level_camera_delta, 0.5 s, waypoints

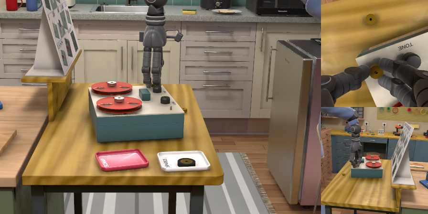R -10 410 1642, 0 100 0, -22 0 -98, 12, tips 0 -18 176, 15 16 178, -15 17 178. Base. Camera 512, 1 29 96, 100 -2 0

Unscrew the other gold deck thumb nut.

R496500499500390500488t500509497i500494498m500494498 B500500500
